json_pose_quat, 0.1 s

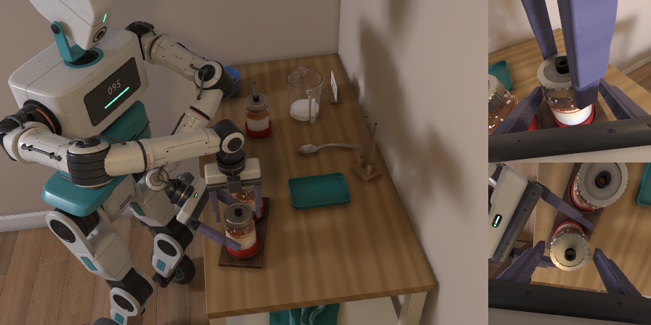R 523 -57 143, 0 0 -100, 82 57 0, 92. L 531 -56 85, 86 15 -50, 17 -99 0, 104. Base. Camera 1051 -820 1163, -40 62 -67, 87 48 -8
{"right": {"position": [0.523, -0.057, 0.143], "rotation": [0.001, -0.465, -0.885, -0.001], "gripper": 0.092}, "left": {"position": [0.531, -0.056, 0.085], "rotation": [0.043, -0.862, -0.072, -0.500], "gripper": 0.104}, "base": [0.000, 0.000, 0.000]}

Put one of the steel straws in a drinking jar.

{"left": {"rotation": [0.042, -0.862, -0.071, -0.500]}}
